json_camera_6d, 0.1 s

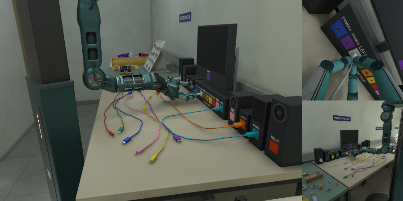R 216 -35 1122, 96 17 21, 24 -20 -95, 3, tips 0 -10 153, 8 5 153, -9 5 154. Base. Camera 1210, -3 -95 -30
{"arm": {"position": [0.216, -0.035, 1.122], "rotation": [0.118, -0.965, 0.232, 0.239, -0.200, -0.950], "gripper": 0.003, "thumb": [0.000, -0.010, 0.153], "index": [0.008, 0.005, 0.153], "middle": [-0.009, 0.005, 0.154]}, "base": [0.000, 0.000, 0.000]}

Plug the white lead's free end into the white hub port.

{"arm": {"position": [0.216, -0.034, 1.122], "rotation": [0.119, -0.965, 0.233, 0.240, -0.199, -0.950], "gripper": 0.005, "thumb": [0.000, -0.012, 0.153], "index": [0.011, 0.006, 0.153], "middle": [-0.011, 0.006, 0.153]}, "base": [0.000, 0.000, 0.000]}
